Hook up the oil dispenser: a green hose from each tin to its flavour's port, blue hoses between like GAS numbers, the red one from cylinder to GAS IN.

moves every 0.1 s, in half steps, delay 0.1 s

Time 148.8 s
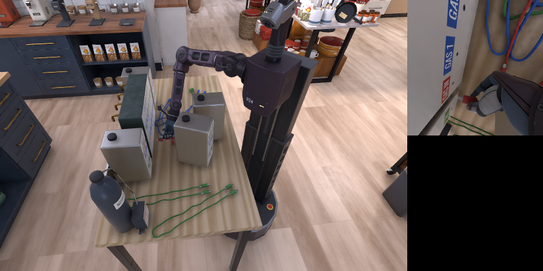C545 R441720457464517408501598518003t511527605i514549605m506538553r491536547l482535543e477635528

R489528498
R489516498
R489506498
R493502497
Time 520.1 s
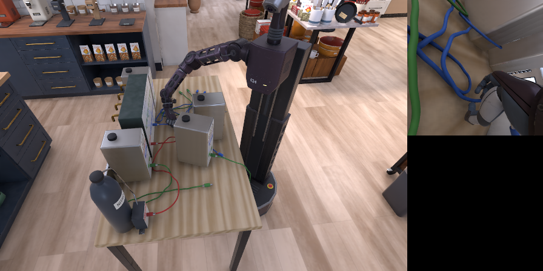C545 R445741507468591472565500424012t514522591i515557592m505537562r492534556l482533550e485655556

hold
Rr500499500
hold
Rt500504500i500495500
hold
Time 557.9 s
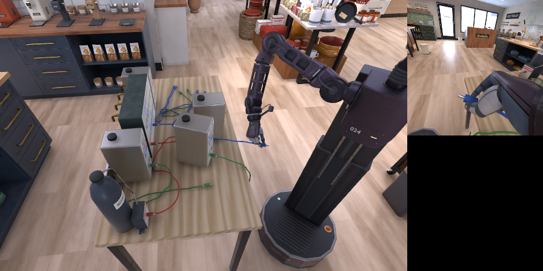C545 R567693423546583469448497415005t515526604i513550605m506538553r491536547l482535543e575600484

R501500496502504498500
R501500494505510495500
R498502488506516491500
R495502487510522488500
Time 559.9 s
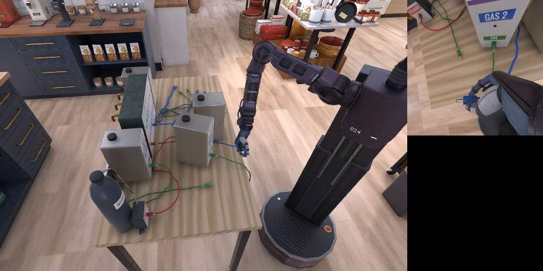C545 R547704419527547416448581528005t512526604i517549605m506538553r491536547l482535543e563602469

R466514527496564478500t502515495i501487495
R465512529498566480500
R463510530499568482500t501517495i503485495
R461508530499568484500t501515495i501487495
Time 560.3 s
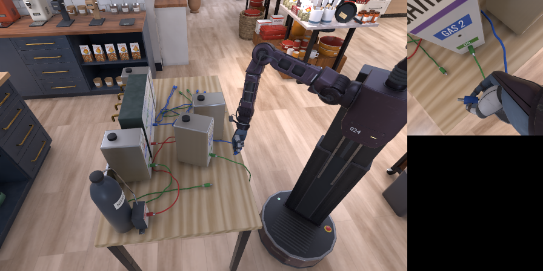C545 R538706425494543410478587543005t512526604i514550605m506538553r491536547l482535543e563605471

R461508530497566484500i501486495
R459508528497562486500t503516495i501484494
R460506526498556488500t504514496i502485495
R464504523498548490500
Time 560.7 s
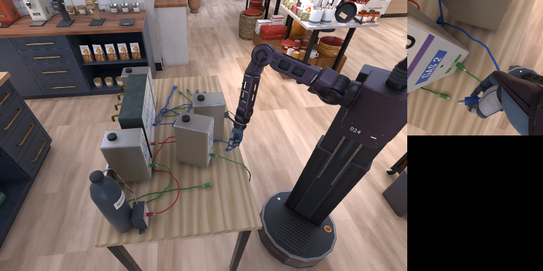C545 R529708431460544419507589545005t510527604i513551606m506538553r491536547l482535543e562605470

R467502519496540491500
R470502514497530493500t504515495
R477502508497520496500
R483502507500514498500
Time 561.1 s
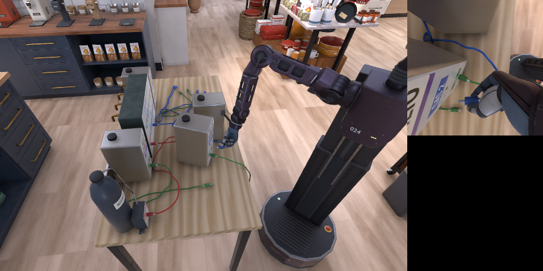C545 R521709436443545431524589539005t510527604i513551606m506538552r491536547l482535543e561606469

R489500504t504515496i503484494
R492498502
hold
hold
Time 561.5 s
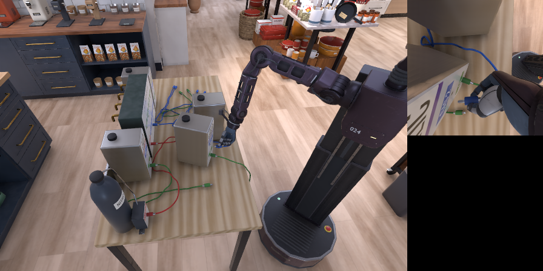C545 R519709437441545433526589537005t510527604i514551606m506538552r491536547l482535543e561607469

hold
hold
hold
hold
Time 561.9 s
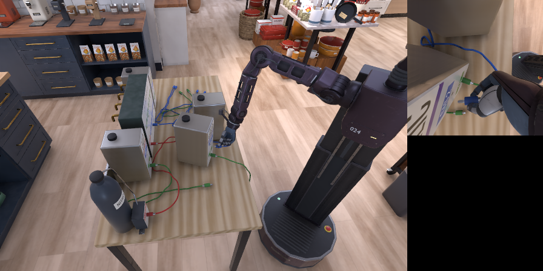C545 R519709437441545433526589537005t510527604i514551606m506538552r491536547l482535543e561607469

hold
hold
hold
hold
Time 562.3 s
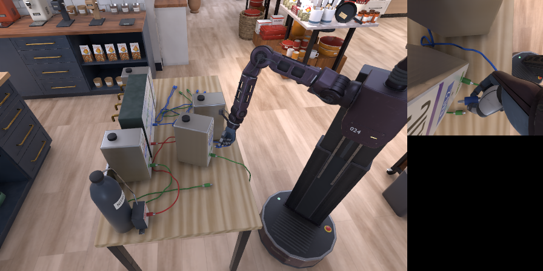C545 R519709437441545433526589537005t510527604i514551606m506538552r491536547l482535543e561607469

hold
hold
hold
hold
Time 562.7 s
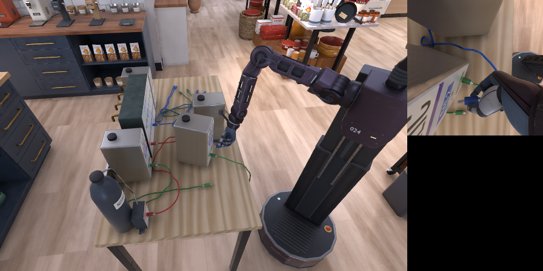C545 R519709437441545433526589537005t510527604i514551606m506538552r491536547l482535543e561607469

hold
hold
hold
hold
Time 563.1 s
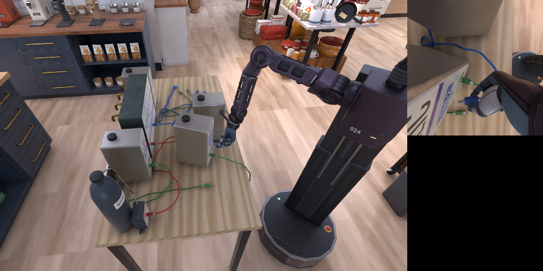C545 R519709437441545433526589537005t510527604i514551606m506538552r491536547l482535543e561607469

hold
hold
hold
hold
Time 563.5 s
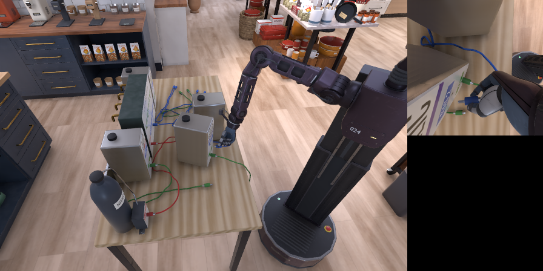C545 R519709437441545433526589537005t510527604i514551606m506538552r491536547l482535543e561607469

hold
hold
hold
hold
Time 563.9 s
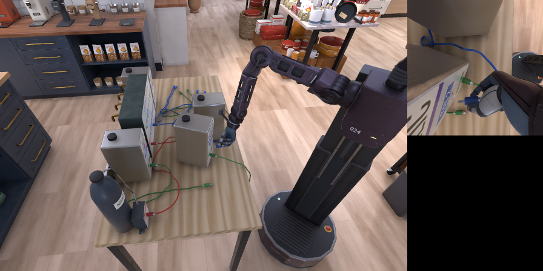C545 R519709437441545433526589537004t510527604i514551606m506538552r491536547l482535543e561607469

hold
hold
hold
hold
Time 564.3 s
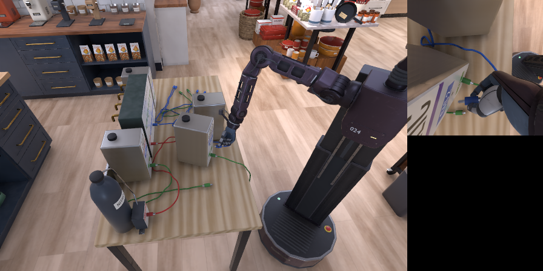C545 R519709437441545433526589537004t510527604i514551606m506538552r491536547l482535543e561607469

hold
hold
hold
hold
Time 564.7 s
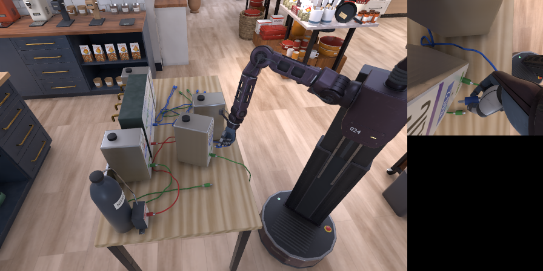C545 R519709437441545433526589537004t510527604i514551606m506538552r491536547l482535543e561607469

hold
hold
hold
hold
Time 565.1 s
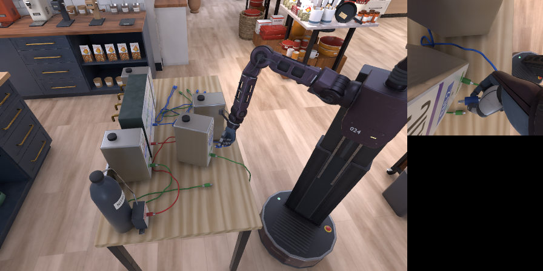C545 R519709437441545433526589537004t510527604i514551606m506538552r491536547l482535543e561607469

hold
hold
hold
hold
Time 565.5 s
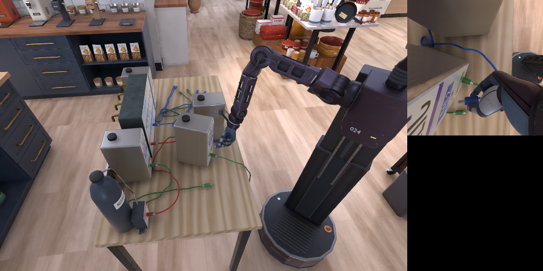C545 R519709437441545433526589537004t509527604i514551606m506538552r491536547l482535543e561607469

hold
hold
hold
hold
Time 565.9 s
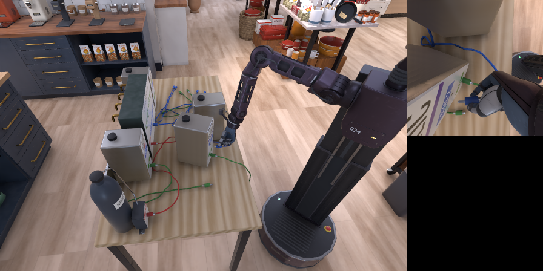C545 R519709437441545433526589537004t509527604i514551606m506538552r491536547l482535543e561607469

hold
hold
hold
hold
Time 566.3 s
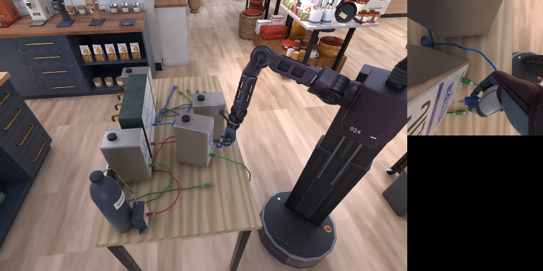C545 R519709437441545433526589537004t509527604i514551606m506538552r491536547l482535543e561607469

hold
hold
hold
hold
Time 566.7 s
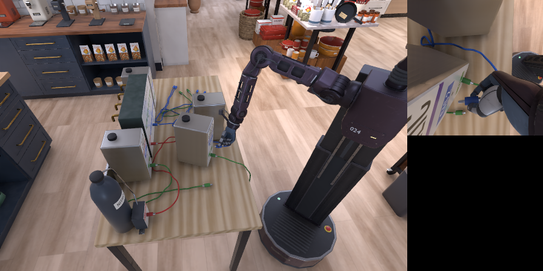C545 R519709437441545433526589537004t509528604i514551606m506538552r491536547l482535543e561607469

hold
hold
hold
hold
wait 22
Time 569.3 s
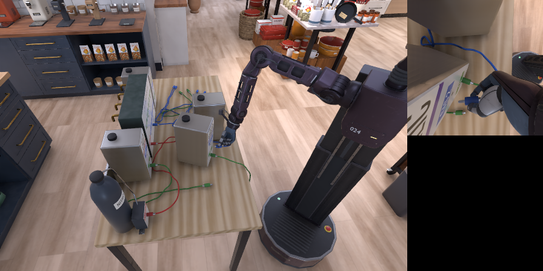C545 R519709437441545433526589537004t509528604i514551606m506538552r491536547l482535543e561607469

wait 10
R502500498500502500500
R500498498500508498500
R500498498499516494500
R498496498498526492500
R498496498498532490500
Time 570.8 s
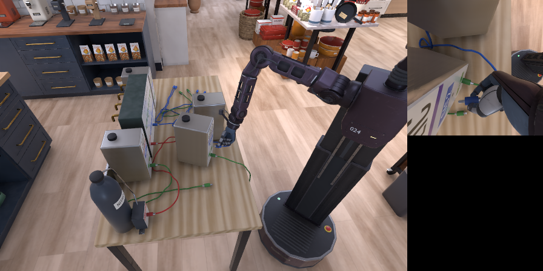C545 R518709437438546437529589535004t509528604i514551606m506538552r491536547l482535543e561606467

R498496498496534489500
R498496498496532489500
R496496499498528490500
R498496500499522494500
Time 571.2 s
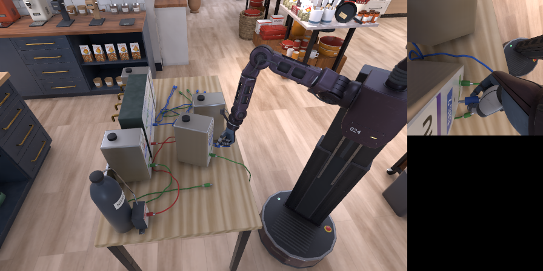C545 R517709437428549451543587525004t509528604i514551606m506538552r491536547l482535543e559604462

R500498498499514496500
hold
hold
hold
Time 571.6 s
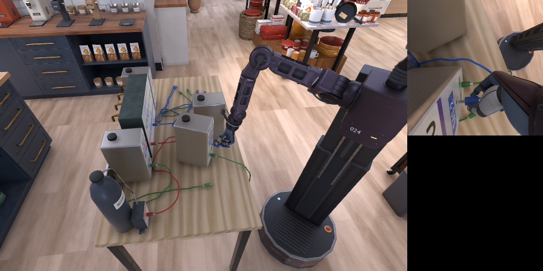C545 R516709438425552459548585520004t509528604i514551606m506538552r491536547l482535543e557603459

hold
hold
hold
hold
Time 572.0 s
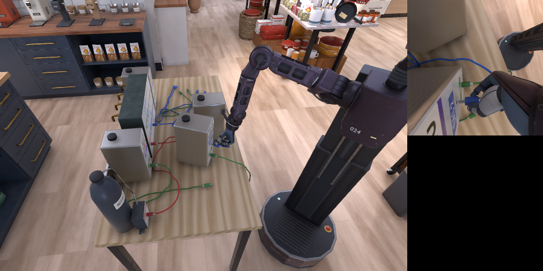C545 R516709438425552458548585520004t509528604i514551606m506538552r491536547l482535543e558603459

hold
hold
hold
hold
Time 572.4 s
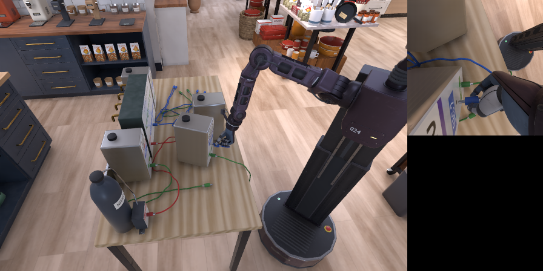C545 R516709438425552458548585520004t509528604i514551606m506538552r491536547l482535543e558603459

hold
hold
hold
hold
